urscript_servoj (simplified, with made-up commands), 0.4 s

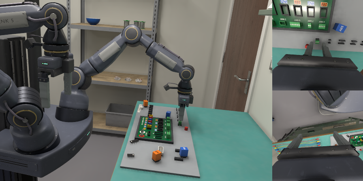R joints -35 -27 -11 116 -23 99 24, 219 -261 282, 0 0 -100, 0 100 0, 110. L joints 3 45 -3 72 -20 63 8, 575 274 56, 0 0 -100, -8 100 0, 31. Torso joints 501. Base. Camera 571 -862 526, -19 93 -30, 97 22 7
right: servoj([-0.6158, -0.4626, -0.1836, 2.0168, -0.3998, 1.7303, 0.4233])
right: rq_move(0)
left: servoj([0.0496, 0.7811, -0.0570, 1.2615, -0.3446, 1.0931, 0.1456])
left: rq_move(183)
set_torso([0.501])
set_base([0.000, 0.000, 0.0000])

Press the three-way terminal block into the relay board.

left: servoj([0.0457, 0.7825, -0.0582, 1.2636, -0.3461, 1.0903, 0.1509])
